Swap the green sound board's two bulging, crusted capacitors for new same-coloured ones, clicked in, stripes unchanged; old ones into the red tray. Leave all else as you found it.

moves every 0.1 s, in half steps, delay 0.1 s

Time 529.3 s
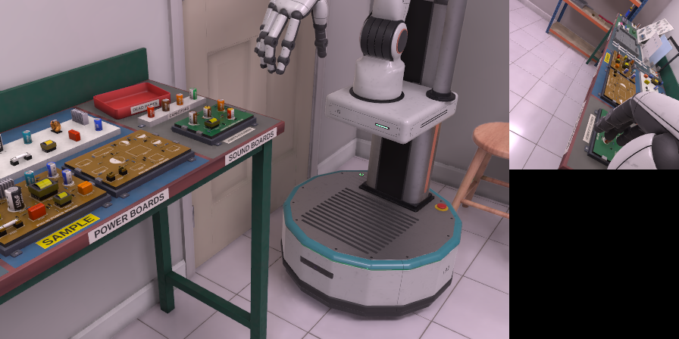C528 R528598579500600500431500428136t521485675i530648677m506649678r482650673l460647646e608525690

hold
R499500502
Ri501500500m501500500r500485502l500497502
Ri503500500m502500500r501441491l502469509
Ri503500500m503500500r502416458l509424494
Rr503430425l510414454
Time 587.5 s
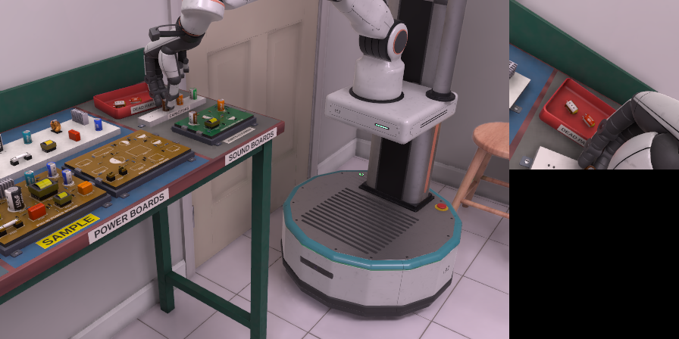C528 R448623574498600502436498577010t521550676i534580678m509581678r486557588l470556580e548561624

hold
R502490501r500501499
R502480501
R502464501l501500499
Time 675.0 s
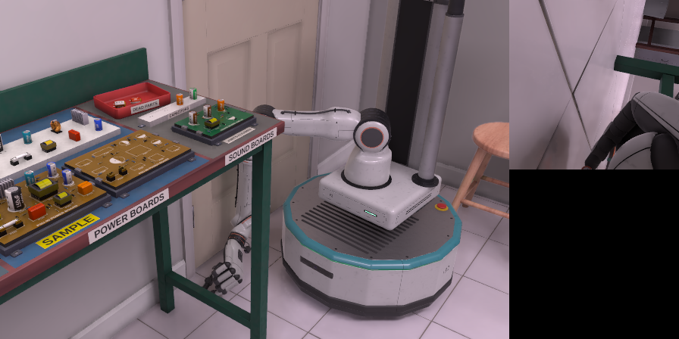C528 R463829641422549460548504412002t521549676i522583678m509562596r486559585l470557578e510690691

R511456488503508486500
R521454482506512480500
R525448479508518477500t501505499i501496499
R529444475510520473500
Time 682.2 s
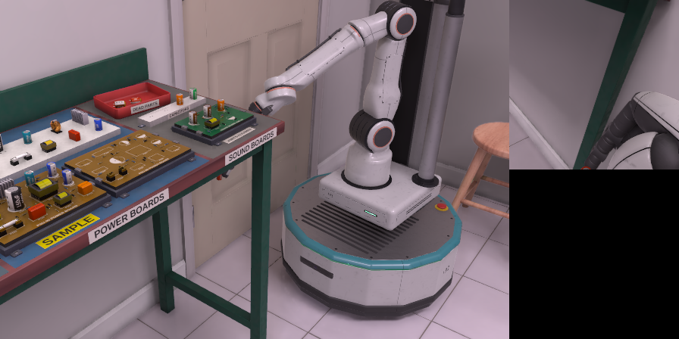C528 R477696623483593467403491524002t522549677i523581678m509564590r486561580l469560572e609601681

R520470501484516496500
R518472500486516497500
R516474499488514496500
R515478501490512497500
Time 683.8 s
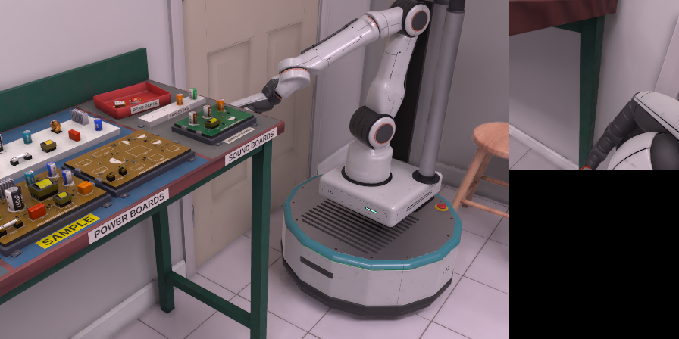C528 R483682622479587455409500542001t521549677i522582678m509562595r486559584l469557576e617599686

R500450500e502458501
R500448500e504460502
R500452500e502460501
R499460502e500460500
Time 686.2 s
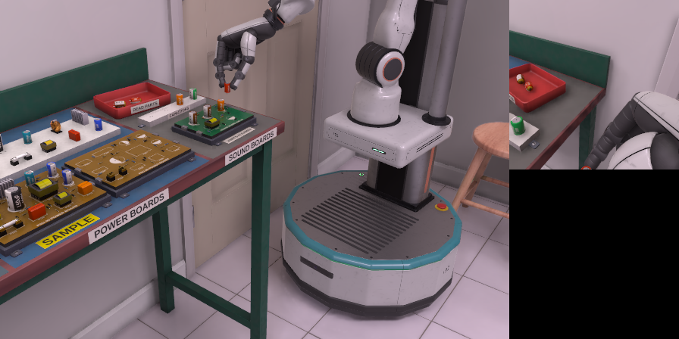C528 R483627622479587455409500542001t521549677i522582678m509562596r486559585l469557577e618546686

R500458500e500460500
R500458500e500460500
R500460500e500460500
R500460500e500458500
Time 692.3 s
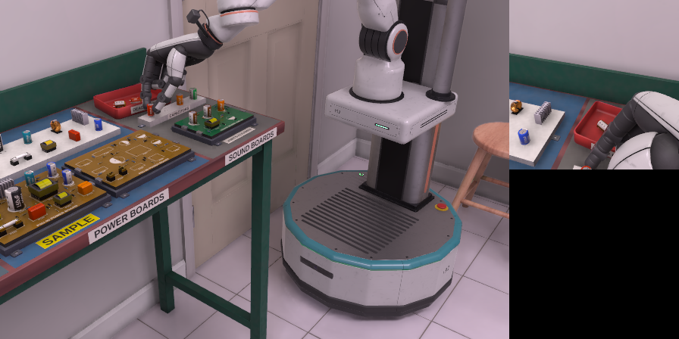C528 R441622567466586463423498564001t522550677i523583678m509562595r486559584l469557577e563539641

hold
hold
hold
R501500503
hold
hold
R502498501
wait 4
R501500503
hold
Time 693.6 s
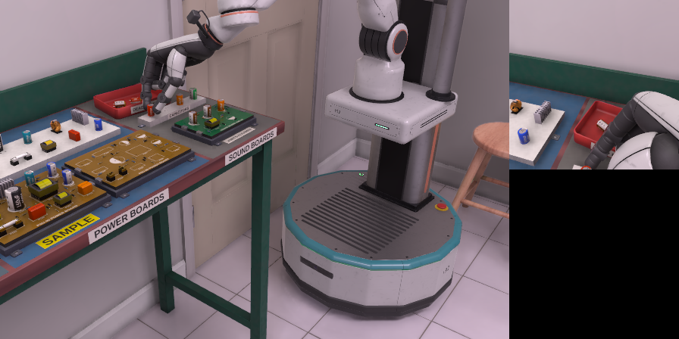C528 R441622567466586463423498564001t522550677i523583678m509562595r486559584l469557577e563539641

hold
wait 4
R500500500
hold
hold
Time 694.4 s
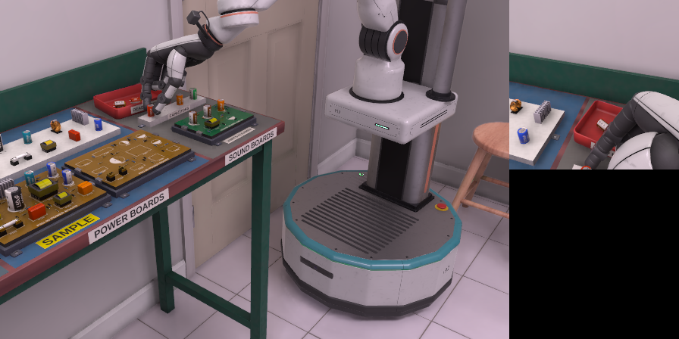C528 R441623567466586463423498564001t522550677i523583678m509562595r486559584l469557577e562539641

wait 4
R502500501
hold
hold
hold
R501498503
Rt501502499i500496499m500500501r500500501
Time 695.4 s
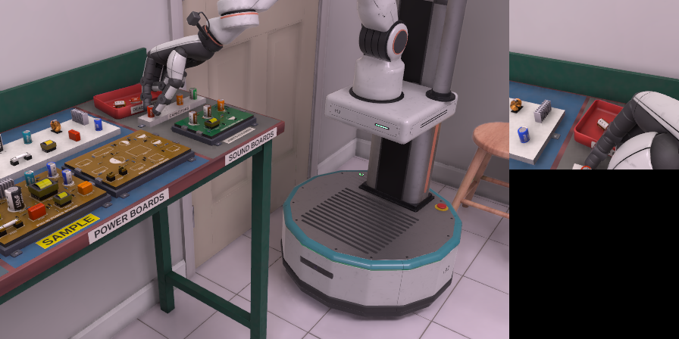C528 R441623567466586463423498564001t522550677i523583678m509562595r486559584l469557577e562539641

Rt500501500i500499500r500500501
Rt500499500i500501500m500500499r500500499
Rt500499500i500502500m500500499r500500499
Rt500498500i500502500
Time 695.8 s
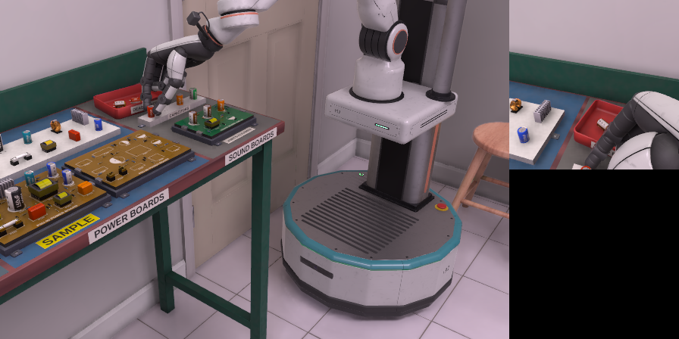C528 R441623567466586463423498564003t522548677i523584678m509562595r486559584l469557577e562539641

Rt500498500i500503500
Rt500495500i499506500m500500502r500500501l500500501
Rt500493500i499507500m500498505r500499503l500499502
Rm500498506r499501505
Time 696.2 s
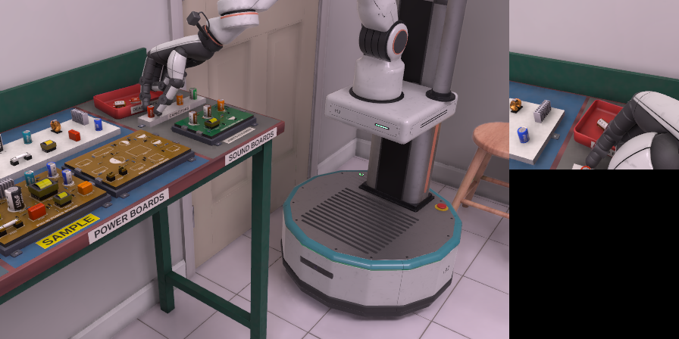C528 R441623567466586463423498564009t521545677i522588678m509562596r486559585l469557577e562539641

Rt500497500m500498505r499501505l500500502
Rm500500503r500500503l501500502
Rm499501503r500500502l501500502
Rr500499502l501500502
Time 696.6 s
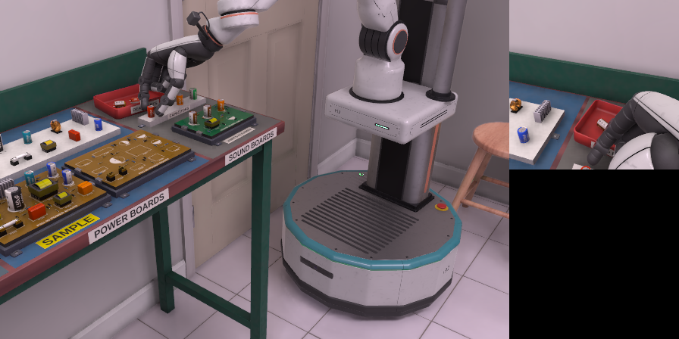C528 R441623567466586463423498564014t521541677i522592678m509560602r486559590l469556580e562539641

Rm500501503r500499502l500500502
Rm500501502l500500502
Rr500499502l500500502
hold
Rr500499501l501499501
Rl501499501
R502492501
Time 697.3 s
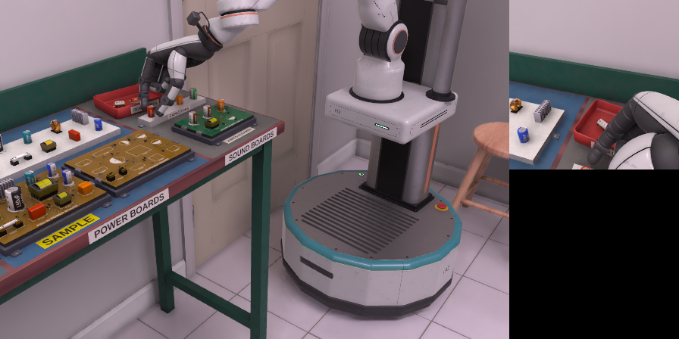C528 R441623567466586463423498564015t521540677i522592678m509562605r486557594l469556584e562539641

R502482501
R502470501
R499464502501500498500
R498464499509492496500
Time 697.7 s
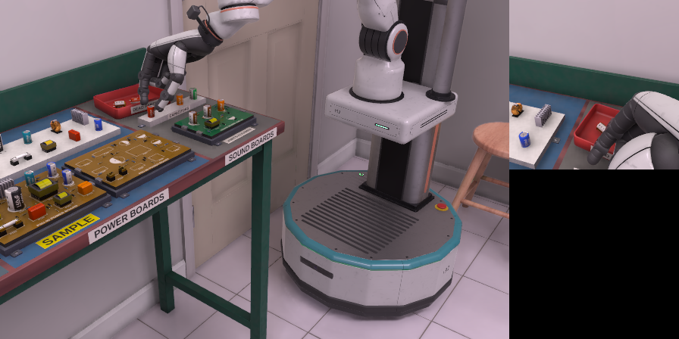C528 R441619567466586463424498564015t521540677i522592678m509562605r486557594l470555584e563539642

R496468498518484491500t500498500i499502500
R494474494527474487500t500493500i499507500
R490478493533470486500t500493500
R490482493533468484500
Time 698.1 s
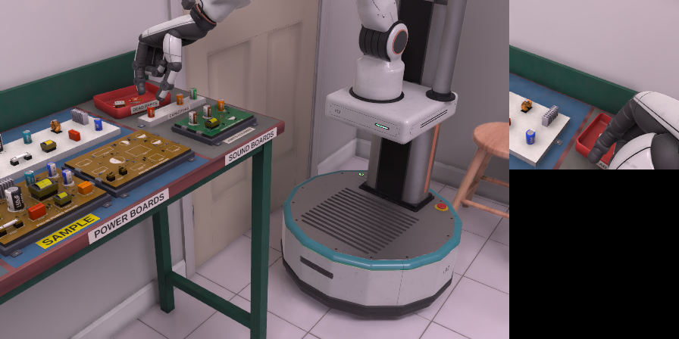C528 R440613566480595475413495550023t521535677i521597678m509562605r486557594l470555584e560541639

R493482492533468484500
R495482493530470486500
R495486493526474489500
R497490496518482491500
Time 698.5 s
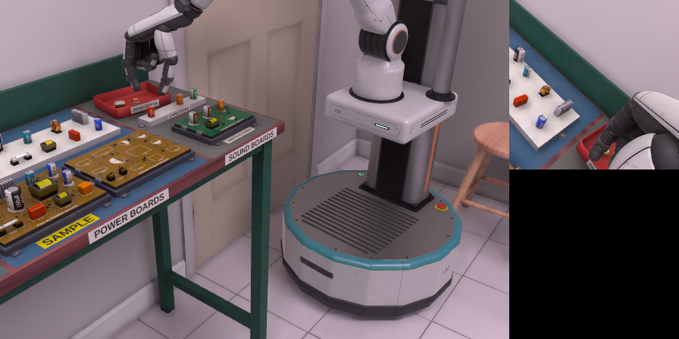C528 R440610565495600495404496529026t521533677i521599679m509562605r486557594l470555584e553549634

R498494499512488495500
hold
hold
hold
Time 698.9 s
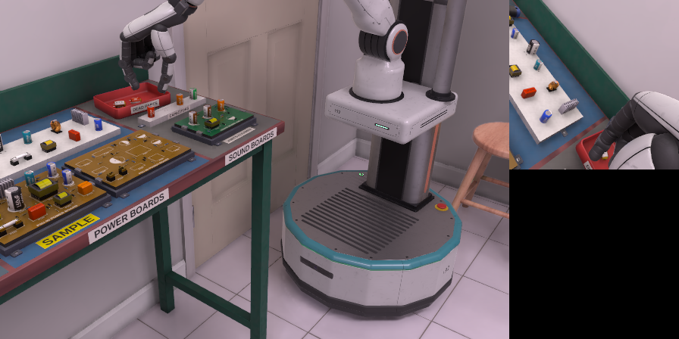C528 R440609565497600500403497524026t521533677i521599679m509562605r486557594l470555584e551551632

R502498501500500500500t500498500i500503500m500500501
Rt500488502i501514502m499501516
Rt500471502i502530502m498513544
Rt501464500i507539499m497553565
Rt501465497i508533496m498582552
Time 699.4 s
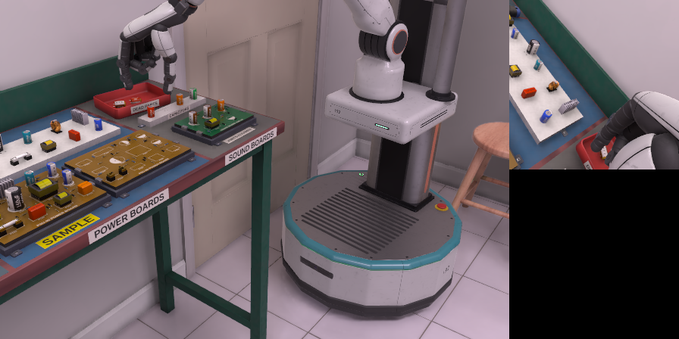C528 R440609565498600500403497523060t521513679i523622681m507567639r486557594l470555584e551551632

Rt500478497i509516498m502571525
Rt500489497i506508498
Rm503512499
hold
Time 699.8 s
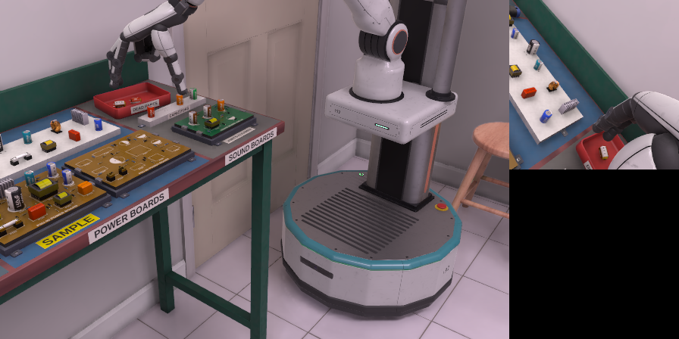C528 R440609565498600500403497523136t522485675i533648677m509648678r486557594l470555584e551551632

Rm500501500
hold
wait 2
R499498502500498500500t500507502i500495501m500498500
R499498502500494500500t500514502i500488501m500493500
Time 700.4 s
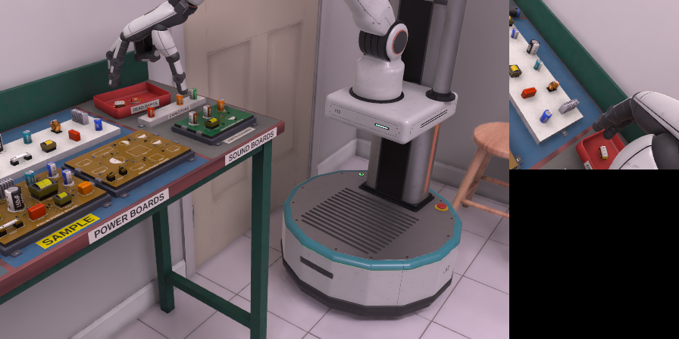C528 R440609565498600500403497523136t522485675i534649677m509649678r486557594l470555584e551551632

R501500503500490500500t500517502i500485501m500488500
R504500502500484500500t500513500i500487500m500488500
R503498504499480502500t499510500i500488500m500488500
R501500503497478501500t499511500i500488500m500488500
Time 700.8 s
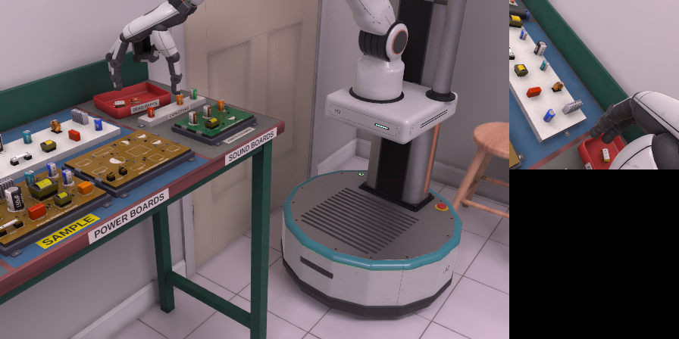C528 R440610565498600501401497514109t522503677i534631678m509636678r486557594l470555584e553548635

R501500503498478499500t500513500i500487500m500488500
R501500503500476500500t500511500i500488500m500488500
R503498504500476500500t500509500i500488500m500488500
R503500504497478501500t500509500i500488500m500488500
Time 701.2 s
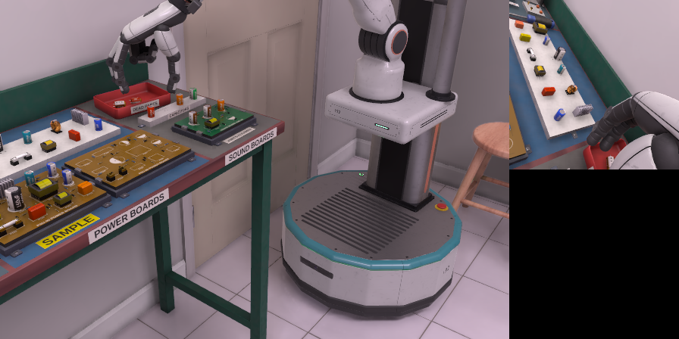C528 R440610565498600500400498498082t521516677i533616678m509622678r486557594l470555584e554546638

R503500504497478501500t500509500i500488500m500488500
R500500504498478499500t500509500i500488500m500488500
R501500503500476500500t500509500i500488500m500488500
R501500503500476500500t500510500i500488500m500488500
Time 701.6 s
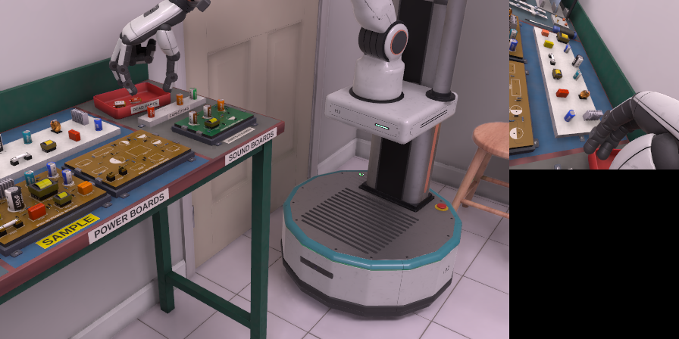C528 R440611566498600500402498481056t521527677i534601678m509607678r486557594l470555584e555543641

R503498504497476501500t500511500i500495500m500488500
R503500504497478501500t500511500i500495500m500494500
R503500504498478499500t500505500m500494500
R501500503498478499500t500505500
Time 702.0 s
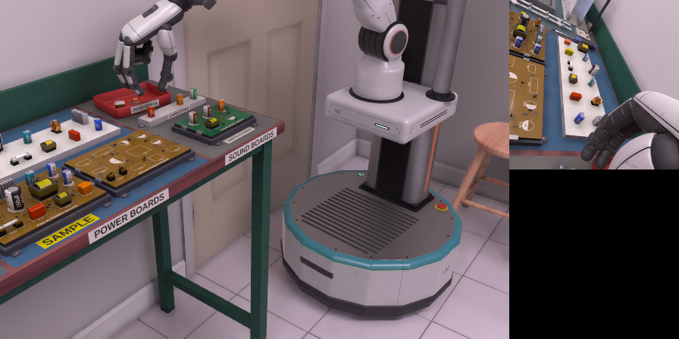C528 R440611566498600499408497461029t521541677i534590678m509592678r486557594l470555584e554542644

R500500504500476500500t500504499i500498499m500497499r500500499
R501500503500476500500t500503500i501500500m500499500r500500499
R501500503498476499500t500501500i500501500r500501500
R501500503498478499500r500500501
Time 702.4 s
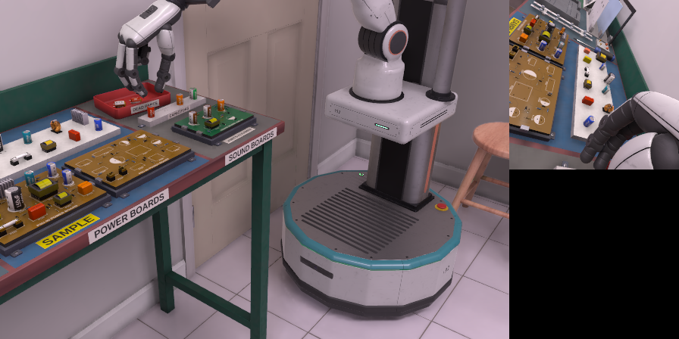C528 R440612566498600499415498447022t521545677i534588678m509589678r486557593l470555584e553542646

R503500504498478499500
R503502504498478499500
R501502503498478499500
R501500503500476500500
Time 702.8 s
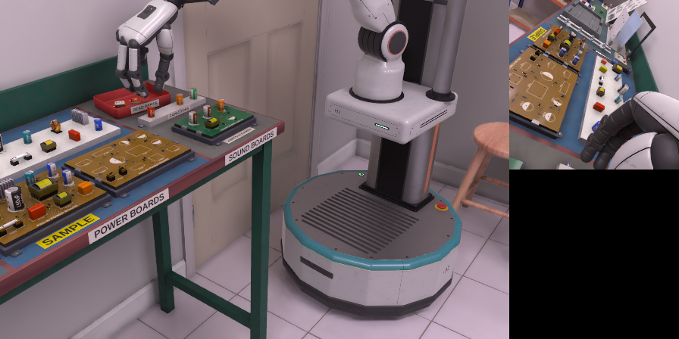C528 R440612566498600498426498433023t521545677i534589678m509589678r486557594l470555585e551543647

R501500503500476500500
R501500503498476499500
R503502504498476499500
R503500504498478499500
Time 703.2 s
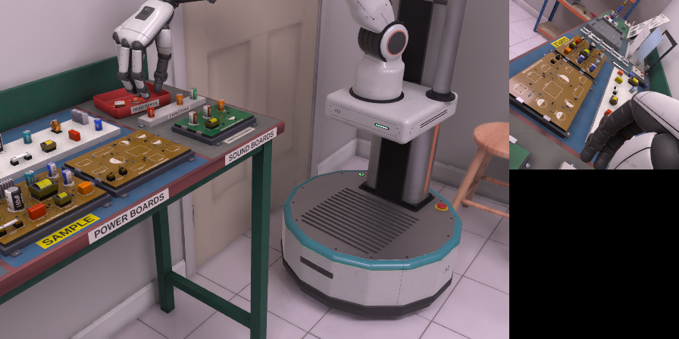C528 R440613567498600498439498420023t521545677i534589678m509589678r486557594l470555585e548545647

R501500503498478499500
R501500503500478500500
R501500503500476500500
R504500502498476499500
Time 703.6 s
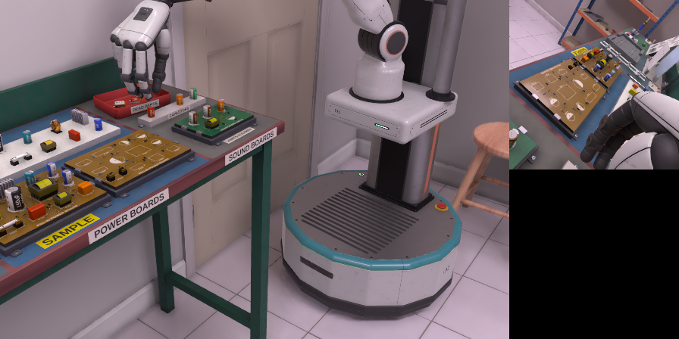C528 R440613567498600498456497410023t521545677i534589678m509589678r486557594l470555585e543549647

R501502503498476499500
R501502503500478500500
R501502503501478498500
R503500504501478498500
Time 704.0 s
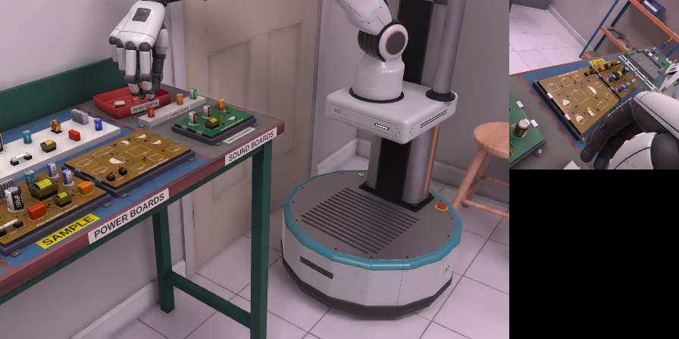C528 R440614567499600497473497404023t521545677i534589678m509589678r486557594l470555585e538554647

R503500504500478500500
R504500502498478499500
R502502501499482497500
R501502503501488498500
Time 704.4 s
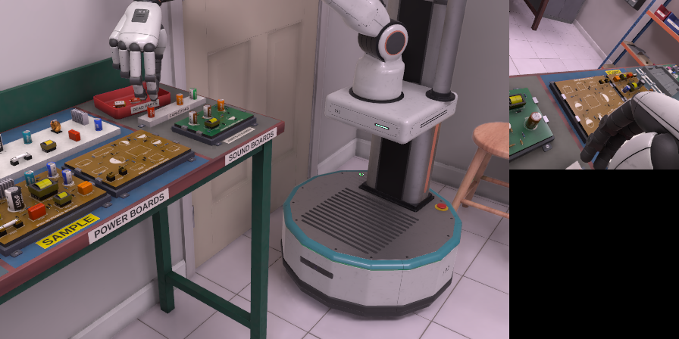C528 R441614567499600497490497401023t521545677i534589678m509589678r486557594l470555585e533561645

R502504501500494500500
R502506501500498500500
hold
hold
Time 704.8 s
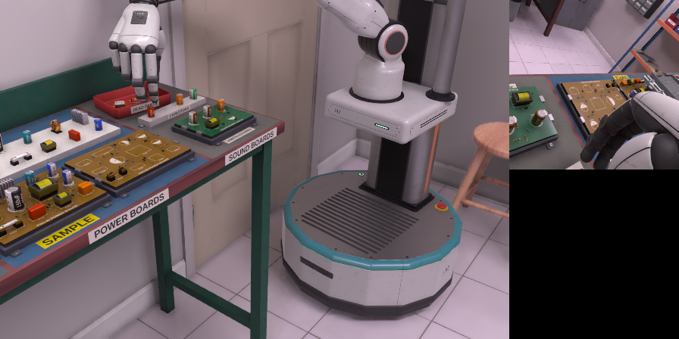C528 R441615568500600497494497400023t521545677i534589678m509589678r486557594l470555585e531563645

hold
hold
R500504496
R500508491
R500514491
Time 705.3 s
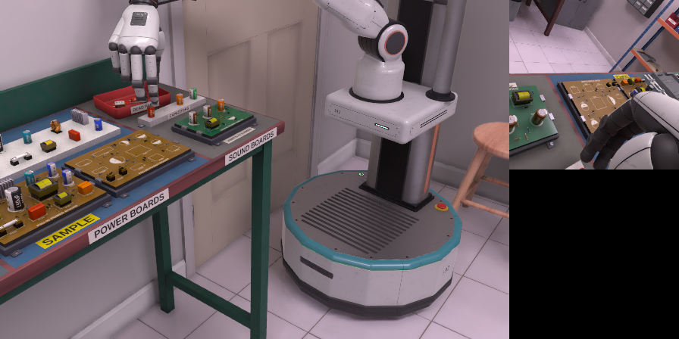C528 R440616567500600497494497400023t521545677i534589678m509589678r486557594l470555585e531563645

R498514495
R499518497
R501518498
R502516501
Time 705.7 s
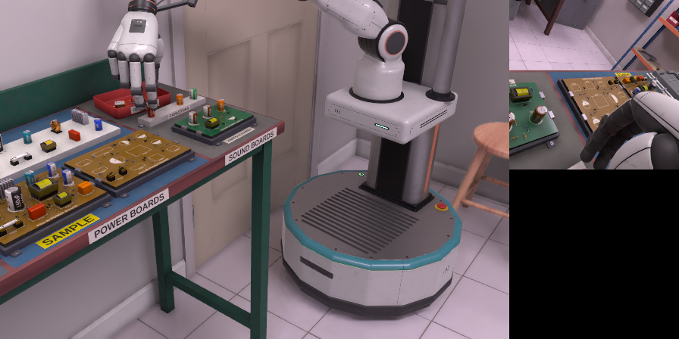C528 R440620565500600497494497400023t521545677i534589678m509589678r486557594l470555585e530565644

R502512501
hold
hold
hold
